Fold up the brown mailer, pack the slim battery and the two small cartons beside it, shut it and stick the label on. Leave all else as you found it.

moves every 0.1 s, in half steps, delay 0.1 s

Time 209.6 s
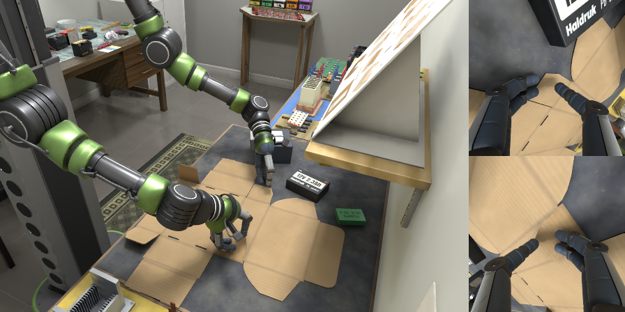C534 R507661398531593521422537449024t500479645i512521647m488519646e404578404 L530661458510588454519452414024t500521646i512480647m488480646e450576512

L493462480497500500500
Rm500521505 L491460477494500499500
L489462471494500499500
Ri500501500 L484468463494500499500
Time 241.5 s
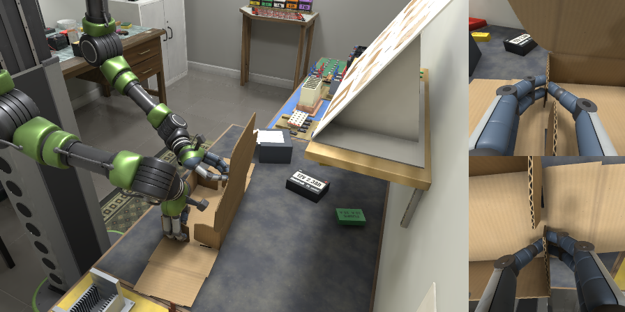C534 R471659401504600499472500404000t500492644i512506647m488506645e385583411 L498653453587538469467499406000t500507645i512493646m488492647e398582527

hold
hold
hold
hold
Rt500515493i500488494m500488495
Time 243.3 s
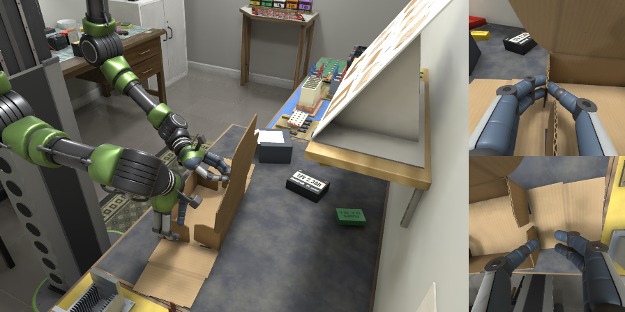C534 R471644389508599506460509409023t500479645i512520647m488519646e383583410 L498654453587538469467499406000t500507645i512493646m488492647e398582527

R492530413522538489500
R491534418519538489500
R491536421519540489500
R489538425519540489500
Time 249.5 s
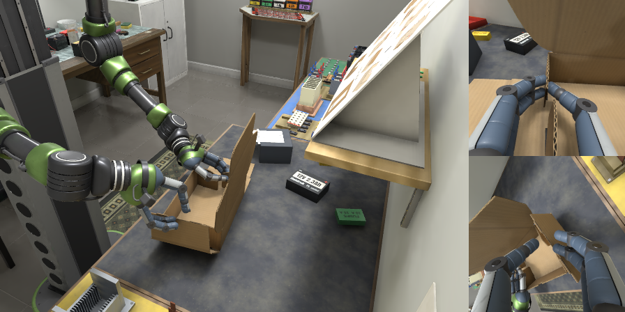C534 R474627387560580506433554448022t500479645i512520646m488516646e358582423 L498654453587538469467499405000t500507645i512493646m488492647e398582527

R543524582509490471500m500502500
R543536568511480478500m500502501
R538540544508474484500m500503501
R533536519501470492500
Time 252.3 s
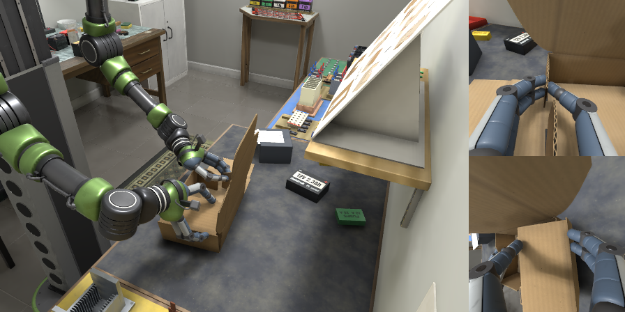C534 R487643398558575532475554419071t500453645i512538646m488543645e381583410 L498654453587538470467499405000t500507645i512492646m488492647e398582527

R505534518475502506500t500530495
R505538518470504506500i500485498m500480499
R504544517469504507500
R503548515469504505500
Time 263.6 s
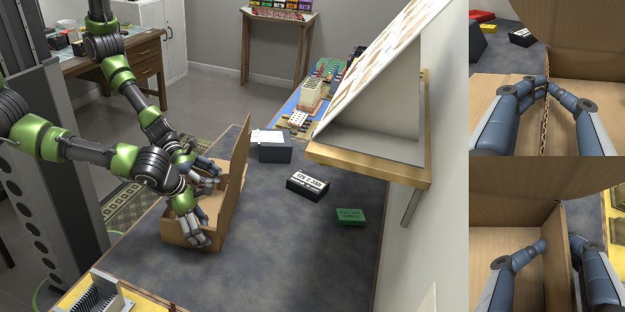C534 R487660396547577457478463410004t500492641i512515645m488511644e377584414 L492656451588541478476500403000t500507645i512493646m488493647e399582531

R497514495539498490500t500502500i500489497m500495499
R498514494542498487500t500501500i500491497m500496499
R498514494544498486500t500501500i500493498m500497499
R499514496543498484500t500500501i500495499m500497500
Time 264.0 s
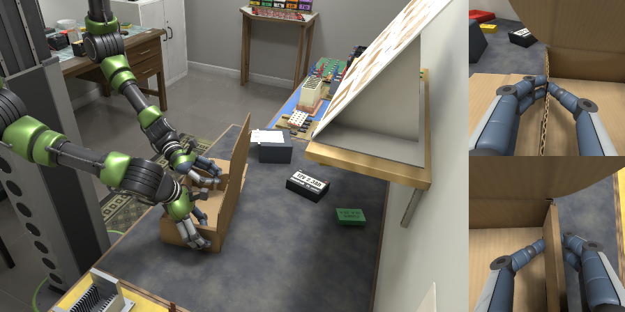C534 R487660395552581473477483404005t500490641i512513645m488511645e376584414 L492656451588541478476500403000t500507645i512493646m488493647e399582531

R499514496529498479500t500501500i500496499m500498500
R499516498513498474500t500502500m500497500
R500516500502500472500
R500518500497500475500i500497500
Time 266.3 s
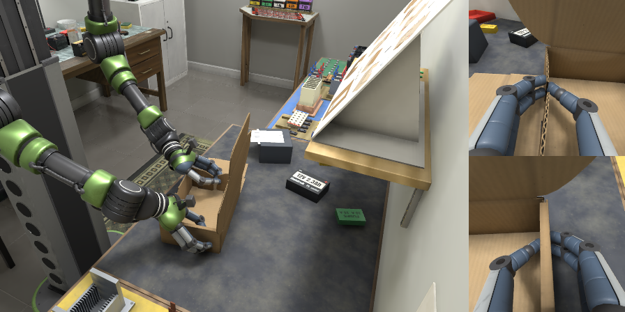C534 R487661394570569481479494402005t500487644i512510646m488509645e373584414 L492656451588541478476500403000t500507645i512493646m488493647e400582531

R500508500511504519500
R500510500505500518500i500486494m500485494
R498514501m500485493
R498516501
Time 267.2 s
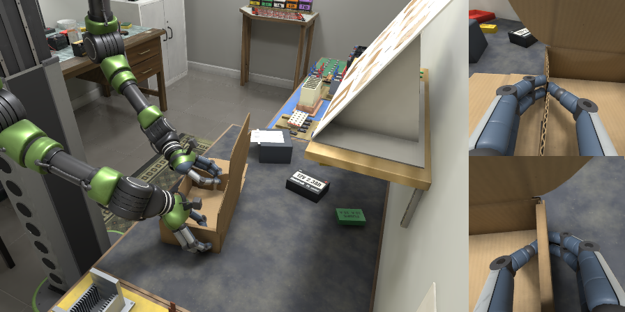C534 R487661394560578484476499403004t500488643i512508644m488509645e376584414 L492656451588541478476500403000t500507645i512493646m488493647e399582531

L514488517t500501500i500499500m500498500
L514482517t500502500i500497500m500497500
L514466512t500503499i500496500m500496499
L510452508t500508499i500491500m500491499
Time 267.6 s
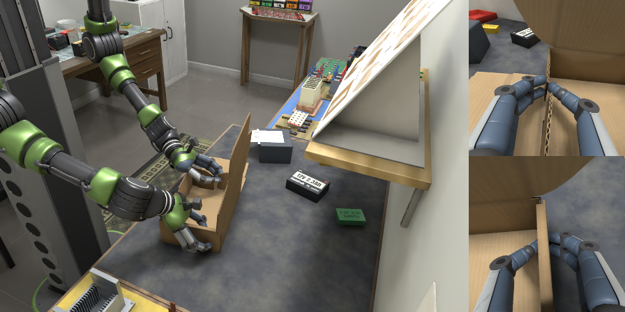C534 R487661394561578485476499403003t500488643i512508644m488508645e375584414 L492654452588542479477499403003t500510645i512490646m488490647e398581532

L506442505t500511500i500490500m500490499
L506440508498500501500t500509501i500493501m500492500
L514450524495498506500i500496501
L525466546490496514500
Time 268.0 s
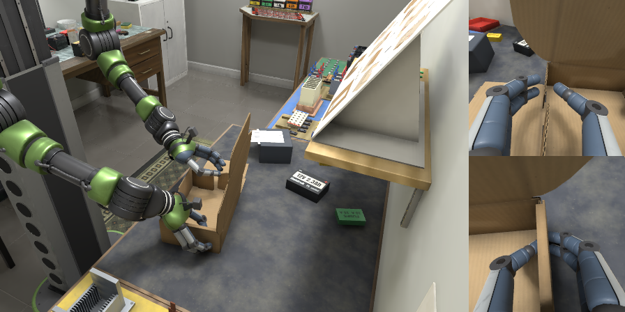C534 R487661394560578484476499403003t500488643i512508644m488508645e376584414 L492645453589541479477499403022t500520645i512481646m488481647e395580535

L533484565486492525500
L535498573481490533500
L534508576479488539500
L533516575478488542500
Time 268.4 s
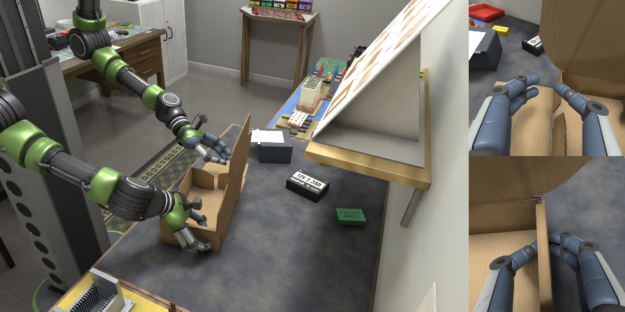C534 R487661394561578484476499403003t500488643i512508644m488508645e376584414 L497642462583551478482488402023t500521645i512481647m488480647e388579532

L530522570481488545500
L529524565481488545500
L528526561481488545500
L527528559483488546500
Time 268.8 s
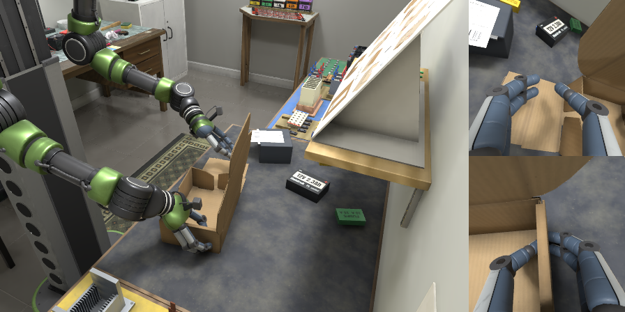C534 R487661394561578484476499403003t500488643i512508644m488508645e376584414 L501644472571567476492474404024t500521645i512481647m488480647e387580524

L528528556483490546500
L525530553485490548500
L526532550485490548500
L525530549486490546500
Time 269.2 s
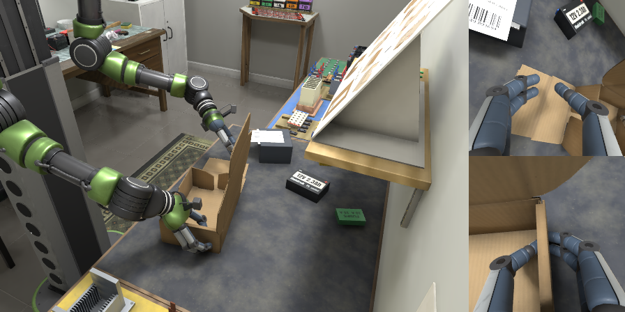C534 R487661394561578484476499403003t500488643i512508644m488508645e376584414 L505649481553580472506464407024t500521645i512481647m488480647e394582518

L522532545486488546500
L524530544487488548500
L523530540489488547500
L522530538491490546500
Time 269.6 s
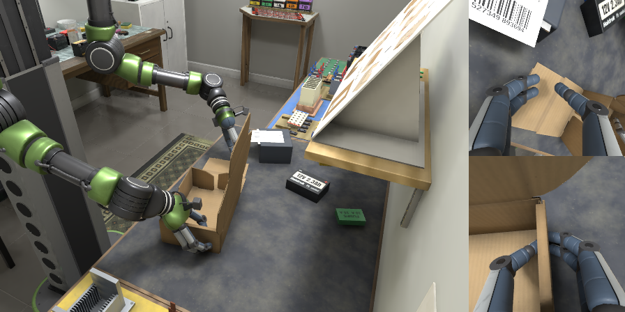C534 R487661394561578484476499403003t500488643i512508644m488508645e376584414 L508653488533589468521460411024t500521645i512481647m488480647e405583516

L520534535493492539500
R497516500 L516536530496494530500
L512528521498496518500
L505518511
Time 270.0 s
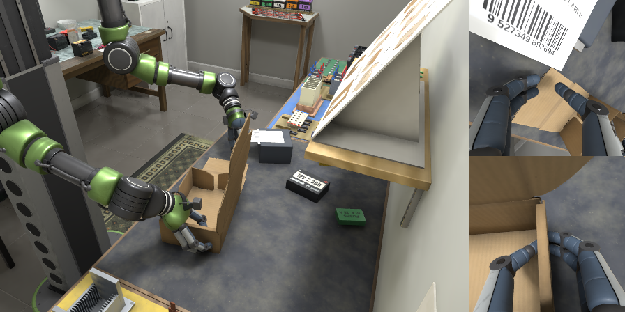C534 R487661394560578485476499403003t500488643i512508644m488508645e376584414 L510658493516593466533462414024t500521645i512481647m488480647e417584517

hold
hold
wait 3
L504506502
L504508502
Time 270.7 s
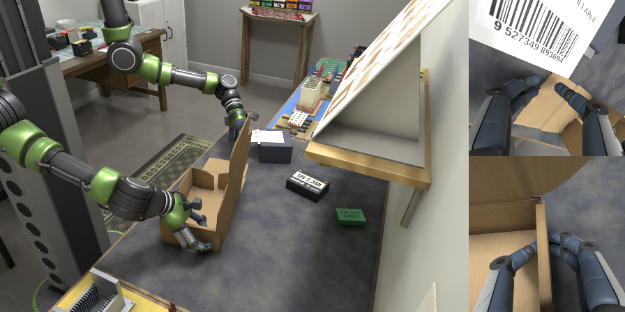C534 R487661394560578485476499403003t500488643i512508644m488508645e376584414 L511659493514593466535463414024t500521645i512481647m488480647e419584518

hold
L503506500
hold
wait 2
L501516494
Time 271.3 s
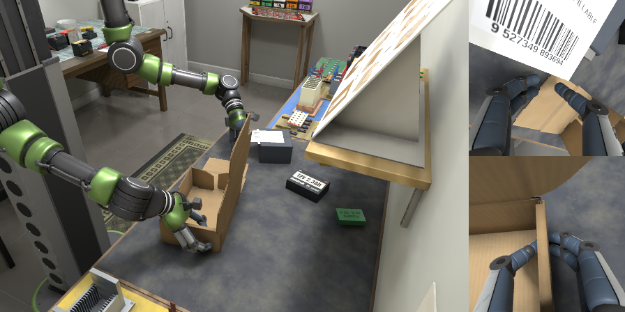C534 R487661394560578485476499403003t500488643i512508644m488508645e376584414 L511660493514593466535463414024t500521645i512481647m488480647e420584518

L499526488498502501500
L499526488
L498520494
L498512494
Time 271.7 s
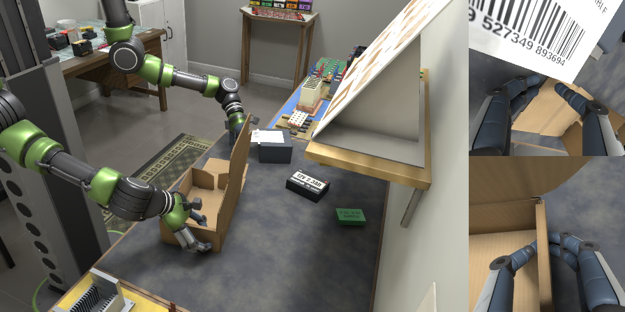C534 R487661394560578485476499403003t500488643i512508644m488508645e376584414 L511663492513593465534463414024t500521645i512481647m488480647e421584518

L498508490
L496506483
L495506479i500499500
hold
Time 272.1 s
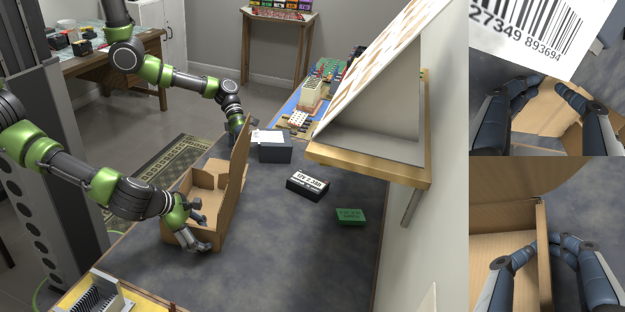C534 R487661394560578485476499403003t500488643i512508644m488508645e376584414 L511663490514593465534463414024t500521645i512481647m488479647e421584518

L494506487m500502500
L493496490m500504500
L493480490m500506500
L495462489m500508499
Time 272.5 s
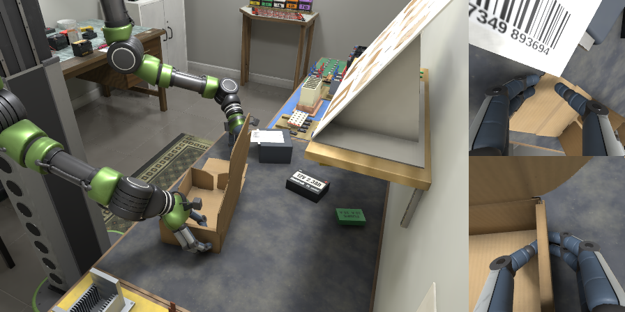C534 R487661394560578484476499403003t500488643i512508644m488508645e376584414 L510662489513593466534463413027t500521645i512480647m488473648e420584518

R497516502 L497444485m500512498
L494432477498498497500m500515496
L491426470497496492500m500517496
L492444474m500519495
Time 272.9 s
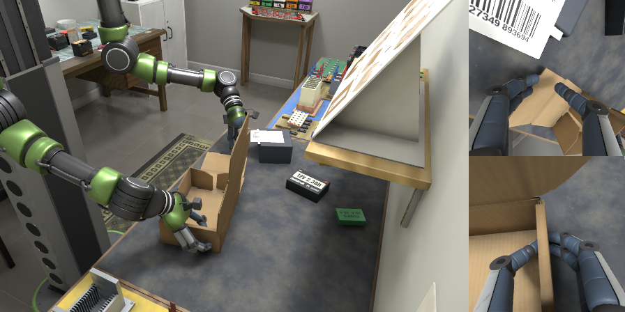C534 R487661394560578484476499403003t500488643i512508644m488509645e376584414 L509652487514593466533463413028t500521645i512480647m488471649e416584517

Lm500519495
Lm500516495
L500500497
Lm500507498
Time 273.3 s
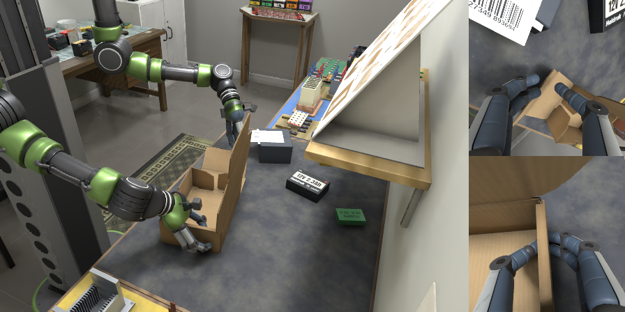C534 R487661394560578484476499403003t500488643i512508644m488508645e376584414 L508646484517592466534462414021t500521645i512480647m488486645e411584517

Lm500504499
Lm500502500
L500500497499500498500m500501500
L496476483499496491500m500499501
L487450465499492481500m500498501
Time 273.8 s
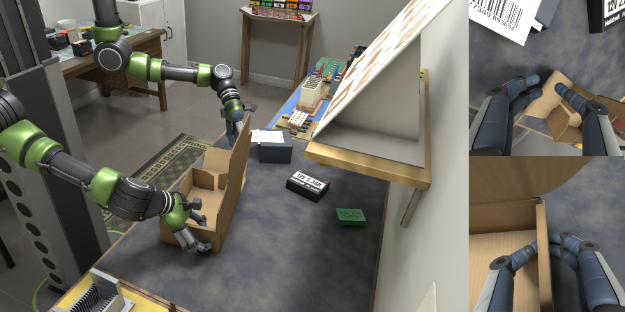C534 R487661394560578484476499403003t500488643i512509644m488508645e375584414 L508646484518592465533461414021t500521645i512480647m488486645e410584517

L478428445496488473500m500498501
L472422432493486469500m500499500
L468426420490486465500m500499500
L467434411487486465500
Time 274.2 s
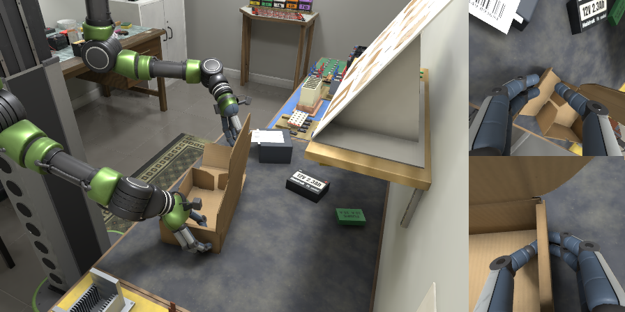C534 R487661394560578484476499403003t500488643i512509644m488508645e375584414 L506637476530589466533457416023t500521645i512480647m488482646e400583518

L465448402486484466500m500498500
L466464399484484467500
L470488401479494471500
L477512408477504475500
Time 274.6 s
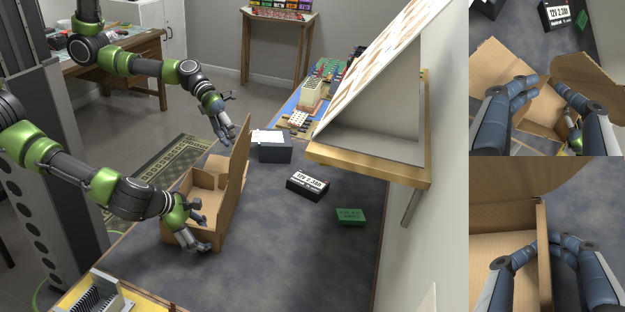C534 R487661394560578484476499403003t500488643i512509644m488508645e376584414 L501627461549579464531445422023t500521645i512480647m488481646e389580525

L485532423477514482500
L491540438481522487500
L498540462487528492500
L504536485497530495500
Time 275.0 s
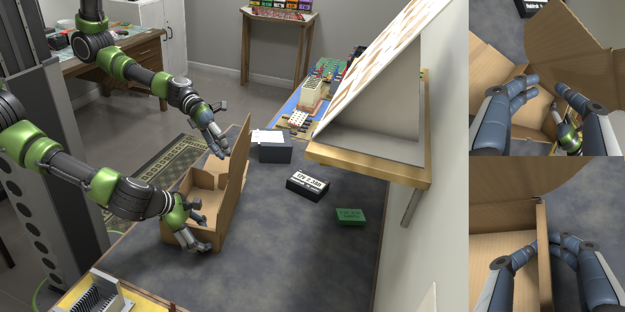C534 R487661394560578484476499403003t500488643i512509644m488508645e375584414 L497630446555567451518433428024t500521645i512480647m488480646e393581528

L510532500509532496500
L510532508522534497500
L510530510533534499500
L510530510539532500500t500505500i500496500m500495500
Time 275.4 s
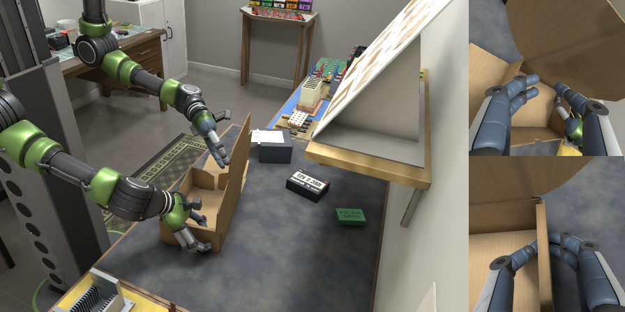C534 R487661394560578484476499403003t500488643i512509644m488508645e376584414 L498634444549567445505435425024t500521645i512480647m488480646e397582524

L506524505544526501500t500513500i500488500m500487500
L500518500548520498500t500521500i500480500m500479500
L500510500547518497500t500518500i500481500m500482500
L504506502543520494500m500488500
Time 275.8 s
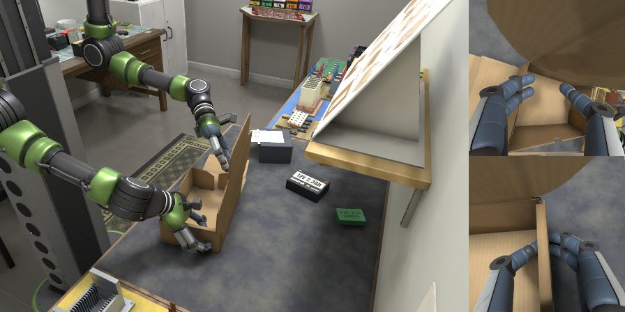C534 R487661394560578484476499403003t500488643i512509644m488508645e375584414 L499638445541579454491453412045t500532646i512470647m488470646e402583522

L507504507535520495500
L509504509529520496500i500498500
L508504511
L506504513
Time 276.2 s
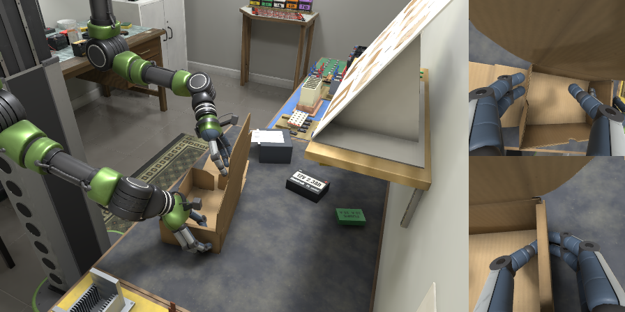C534 R487661394560578484476499403003t500488643i512509644m488508645e375584414 L499638445540586468480473406068t500543646i512458647m488458646e405583521

L505508514498502501500
L504512512490502502500
L504516512481500504500
L504518512475500506500
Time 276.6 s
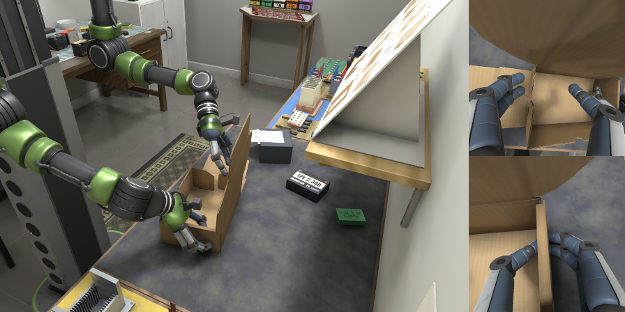C534 R487661394560578484476499403003t500488643i512509644m488508645e375584414 L500639447539586468477475406068t500543646i512458647m488458646e406583520

L502520510470500509500
L502522510467500509500
L503522508464500508500
L503524505466500507500
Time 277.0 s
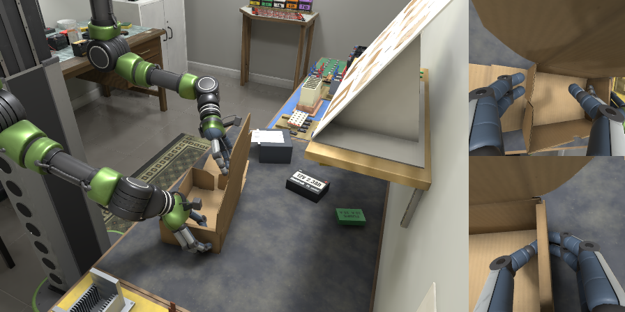C534 R487661394560578484476499403003t500488643i512509644m488508645e375584414 L500641448535582455478460411069t500543646i512458647m488458646e406583520

L503522500473498504500t500495500i500504500m500504500
L504520495484498502500t500498500i500503500m500502500
L501520492502498496500t500494499i500505499m500505500
L500522490518498495500t500499500i500502500m500502500
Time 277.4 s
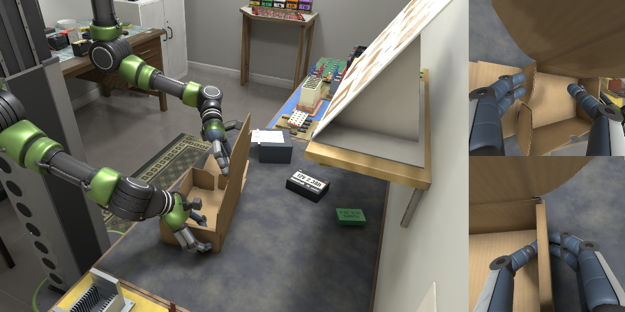C534 R487661394560578484476499403003t500488643i512509644m488508645e375584414 L500644448533575443480446418064t500541646i512460647m488460646e408584518

L499524491527498490500t500496500i500503500m500503500
L497526492531498488500t500500501i500500501m500501500
L498526494531498485500t500496500i500503500m500503500
L499526496530496484500t500498500i500503500m500503500
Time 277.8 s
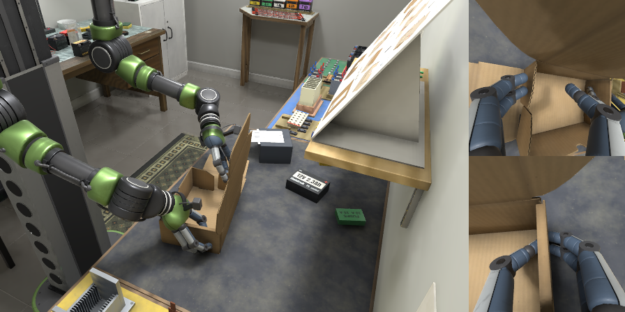C534 R487661394560578484476499403003t500488643i512509644m488508645e375584414 L500648446537579452479457412058t500538646i512463647m488462646e408584519

L499526498530496484500t500493499i500505499m500505500
L500528500528498485500t500487497i500510498m500510498
L500530500531498485500t500481495i500515497m500515497
L500530500532500487500t500487497i500511498m500511498
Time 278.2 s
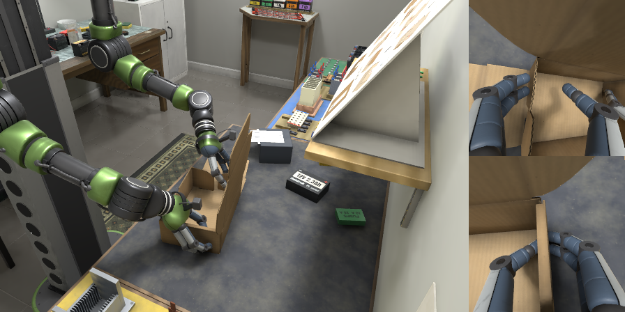C534 R487661394560578484476499403003t500488643i512509644m488508645e375584414 L500651445545583466478474406047t500531645i512468646m488467646e407583520

L500532500535500487500t500508503i500496502m500496502
L500532500538500488500t500512504m500493503
L500532500539500490500
L501528502539500490500t500502500i500500501m500500501
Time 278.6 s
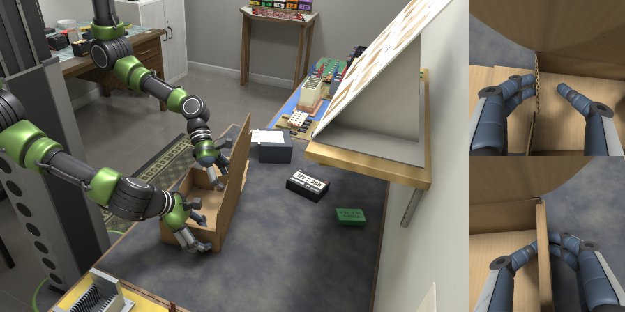C534 R487661394560578484476499403003t500488643i512509644m488508645e375584414 L499656445551584482476494403039t500528645i512472646m488472646e408584521

L502524503537500491500i500502500m500501500
L503522505536500492500i500501500
L503518505533500491500t500496499i500503499m500504499
L503514505531500493500t500499500i500502499m500502499
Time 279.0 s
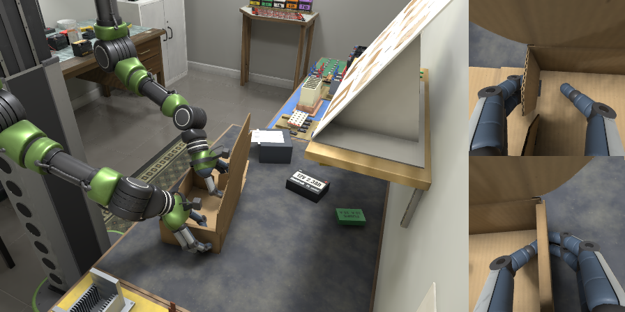C534 R487661394560578484476499403003t500488643i512509644m488508645e375584414 L499660446556583500477516404042t500530645i512471647m488471647e412584519

L502510506525500494500t500497500i500504499m500504499
L503506508519500496500t500498501i500503500m500503500
L503504508513500498500t500496500i500504500m500504500
L501504509509500499500t500496500i500504500m500504500
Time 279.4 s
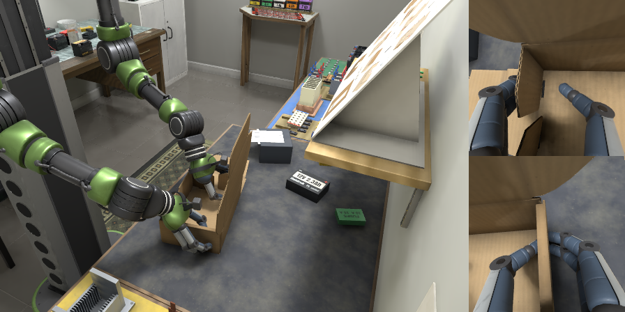C534 R487661394560578484476499403003t500488643i512509644m488508645e375584414 L500661447559580512478531408036t500527645i512474646m488474646e415584516

L503504508507500500500t500495500i500504500m500504500
L503504508506500498500i500504500m500504500
L503504508t500496500i500504500m500504500
L503504508t500496500i500504500m500504500
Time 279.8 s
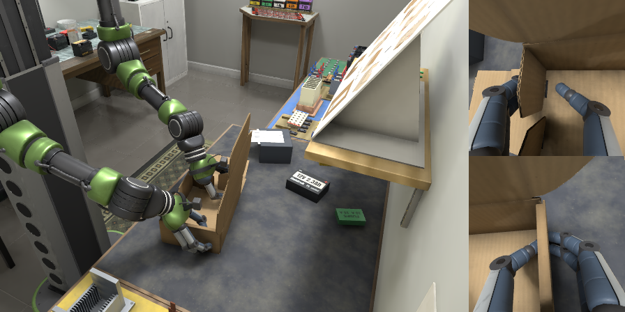C534 R487661394560578484476499403003t500488643i512509644m488508645e375584414 L500661448560578516478536409027t500522645i512478646m488479646e415584516

L502502510t500496500i500504500m500504500
L502502510t500496500i500504500m500504500
L502502510t500496500i500505500m500504500
L504502509t500496500i500504500m500504500
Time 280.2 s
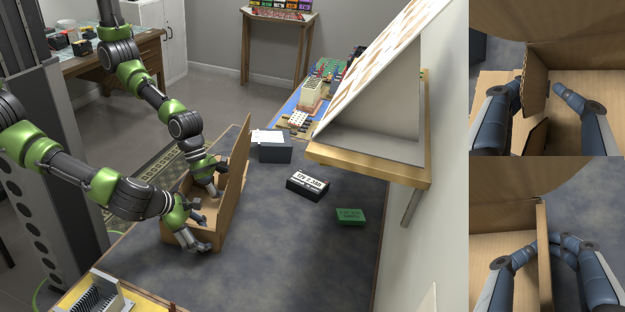C534 R487661394560578484476499403003t500488643i512509644m488508645e375584414 L500661449560578517478537409018t500517645i512482646m488483646e415584516

L503502508t500496500i500505500m500504500
Lt500496500i500505500m500504500
Lt500496500i500505500m500504500
Lt500496500i500505500m500504500
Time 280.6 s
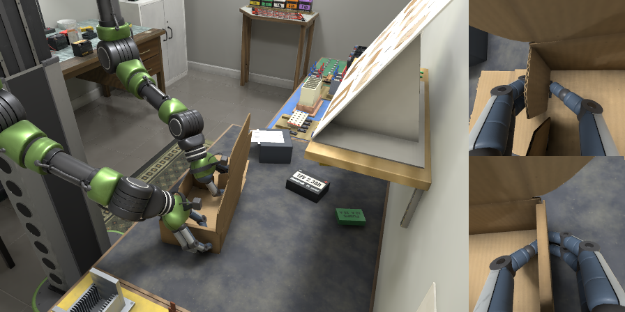C534 R487661394560578484476499403003t500488643i512509644m488508645e375584414 L500661449560578517478537409007t500512645i512487647m488488646e414584516

Lt500496500i500501500m500504500
Lt500501500m500504500
Lt500501500m500504500
Lt500495498i500506498m500502499
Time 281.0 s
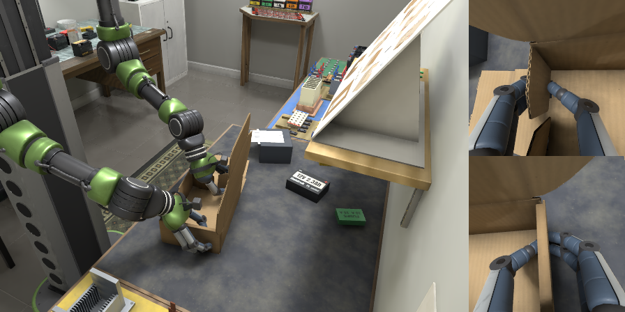C534 R487661394560578484476499403003t500488643i512509644m488508645e375584414 L500661450560578517478537409003t500510646i512488647m488492646e414584516

L502502503t500485493i500512495m500508495
Lt500478488i500518492m500514492
Lt500478488i500520491m500516492
Lt500480489m500516492
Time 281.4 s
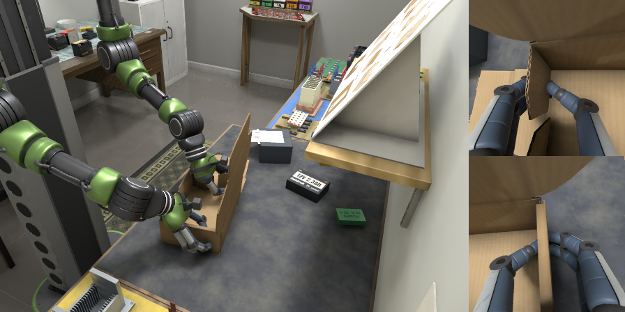C534 R487661394560578484476499403003t500488643i512509644m488508645e375584414 L501661450560578517478537409000t500507644i512489646m488494645e414584516

hold
Li500519491
hold
Lt500490495i500510496m500508496
Lt500501500i500501500m500501500
L502498503t500501500i500499500m500499500
L502494503t500502500i500497500m500497500
L502476503t500503500i500496500m500496500
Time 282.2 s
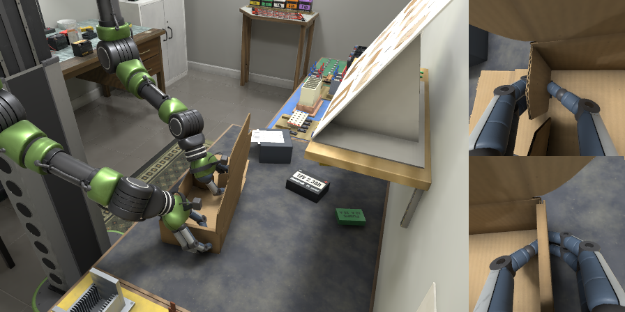C534 R487661394560578484476499403003t500488643i512509644m488508645e375584414 L500661450560578517478536409002t500509644i512488647m488493646e414584517

L501450502t500508500i500492500m500490500
L501424502t500511501i500492500m500489501
L501408502i500495500
L502414510500498503500
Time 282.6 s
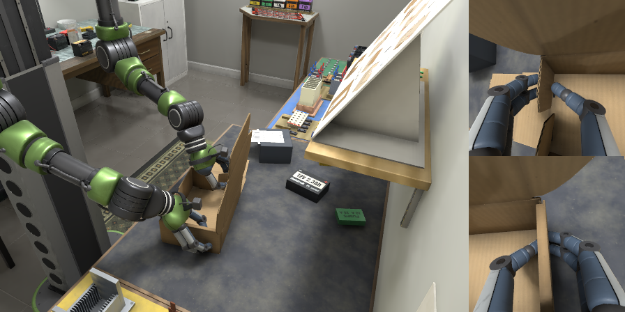C534 R487661394560578484476499403003t500488643i512509644m488508645e375584414 L500652449560578517478536409019t500517645i512481647m488483646e413584518

L507432524493494507500
L510456539485490513500
L514476551475486517500
L515492560471482521500
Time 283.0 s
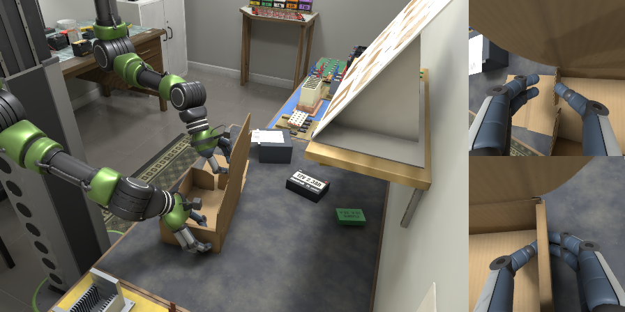C534 R487661394560578484476499403003t500488643i512509644m488508645e375584414 L501641453556581515480531407023t500520645i512480647m488480647e410584520

L518502563466480521500
L519508565465478523500
L517516566465478523500
L517520566465478523500
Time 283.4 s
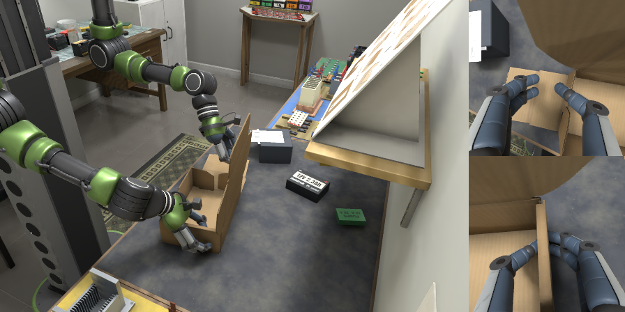C534 R487661394560578484476499403003t500488643i512509644m488508645e375584414 L503641462545589504488511401023t500521645i512480647m488480647e407583521

L517526566465480523500
L518528568465478523500
L518530568463478521500
L517532566463478521500
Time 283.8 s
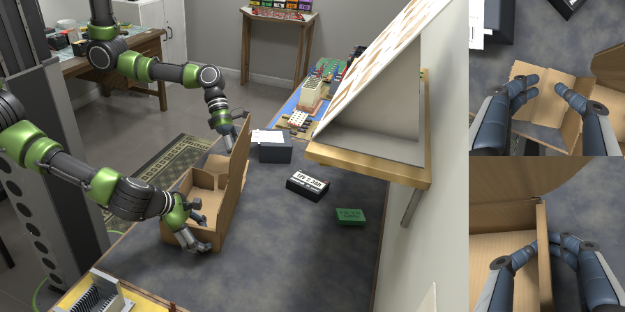C534 R487661394560578484476499403003t500488643i512509644m488508645e376584414 L506645472533594490499490400023t500521645i512480647m488480647e406583519

L516534565463478521500
L515534563463480521500
L515534560463478521500
L514534558465478520500
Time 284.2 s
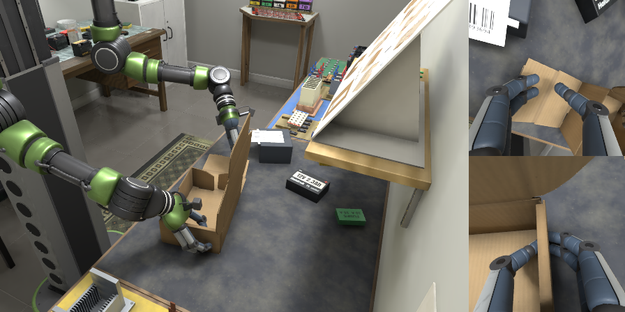C534 R487661394560578484476499403003t500488643i512509644m488508645e375584414 L508650482524594474513470405023t500521645i512480647m488480647e409584517

L515534556465478520500
L513538550468482517500
L512542541475486513500
L507540531484490509500
